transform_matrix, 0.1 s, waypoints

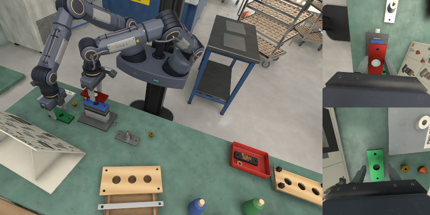R 592 -300 836, -1 0 -100, -100 1 1, 60. L 524 -124 975, 0 0 -100, 100 0 0, 46. Base. Camera 1032 253 1576, -68 -10 -73, -30 94 16
right matrix: -0.014 -1.000 -0.007 0.592 -1.000 0.014 0.003 -0.300 -0.003 0.007 -1.000 0.836; gripper: 0.060
left matrix: 0.001 1.000 -0.003 0.524 1.000 -0.001 0.001 -0.124 0.001 -0.003 -1.000 0.975; gripper: 0.046
base: 0.000 0.000 0.000

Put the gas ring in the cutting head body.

right matrix: -0.014 -1.000 -0.005 0.592 -1.000 0.014 0.002 -0.300 -0.002 0.005 -1.000 0.815
left matrix: -0.001 1.000 -0.003 0.524 1.000 0.001 -0.001 -0.123 -0.001 -0.003 -1.000 0.958; gripper: 0.036
base: 0.001 0.001 0.000
